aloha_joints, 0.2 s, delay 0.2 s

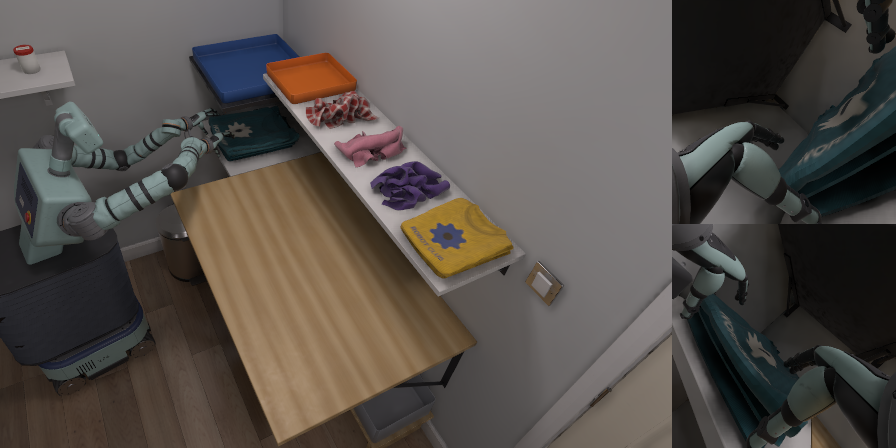R joints 130 41 -105 81 -163 47 -93, 783 20 68, 53 16 -83, 79 24 56, 81, tips 12 -11 103, 18 89 104, 3 90 105. L joints 72 23 -8 88 3 -72 57, 810 194 70, 68 14 -72, -70 -14 -70, 81, tips 12 10 103, 18 -89 104, 3 -89 105. Torso joints 50. Base. Camera 86 -1537 1330, 46 52 -72, 79 -61 7
[1.261, 0.400, -0.146, 1.539, 0.059, -1.262, 1.002, 1.00, 0.012, 0.010, 0.103, 0.018, -0.089, 0.104, 0.003, -0.089, 0.105, 2.265, 0.707, -1.839, 1.406, -2.846, 0.818, -1.626, 1.00, 0.012, -0.011, 0.103, 0.018, 0.089, 0.104, 0.003, 0.090, 0.105, 0.050, 0.000, 0.000, 0.000]

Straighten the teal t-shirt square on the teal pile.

[1.257, 0.401, -0.132, 1.576, 0.083, -1.296, 0.989, 1.00, 0.012, 0.011, 0.103, 0.018, -0.088, 0.105, 0.003, -0.090, 0.105, 2.285, 0.712, -1.840, 1.431, -2.836, 0.839, -1.633, 1.00, 0.012, -0.011, 0.103, 0.018, 0.089, 0.104, 0.003, 0.090, 0.105, 0.050, 0.000, 0.000, 0.000]
